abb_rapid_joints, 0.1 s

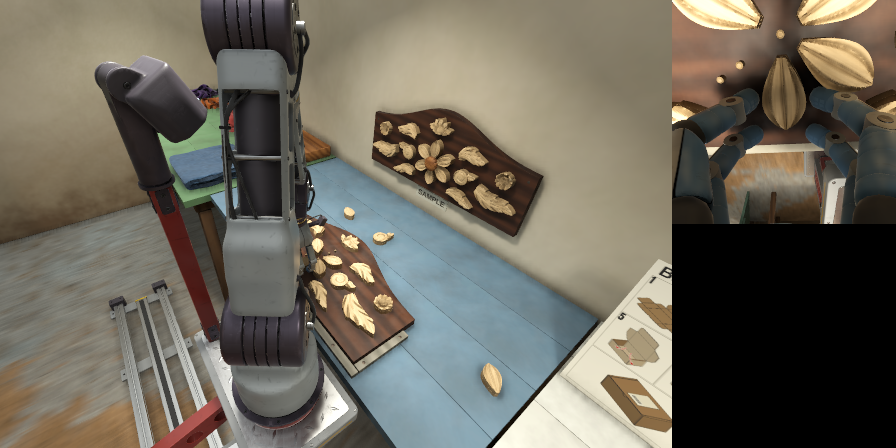R joints -53 16 143 1 21 144, 501 269 41, 0 2 -100, -5 -100 -2, 42, tips 18 -28 147, 18 30 146, -18 28 147, -18 -28 147. Torso joints 348. Base. Camera 203 -312 669, 47 64 -60, 81 -58 1
MoveAbsJ [-53.1,15.7,142.5,1.5,20.9,144.4], vmax, fine, tool0;
g_MoveTo 41.6;
Set_thumb [18.2,-28.1,146.9];
Set_index [18.4,29.5,146.2];
Set_middle [-18.4,27.8,146.7];
Set_ring [-18.4,-27.7,146.5];
Set_torso [348.3];
Set_base [0.0,0.0,0.0];

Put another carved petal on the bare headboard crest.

MoveAbsJ [-53.1,14.7,142.3,1.4,22.1,144.5], vmax, fine, tool0;
g_MoveTo 42.0;
Set_thumb [18.2,-28.4,146.6];
Set_index [18.4,29.7,146.1];
Set_middle [-18.4,27.6,146.6];
Set_ring [-18.4,-27.1,146.5];
Set_base [0.0,0.2,0.0];
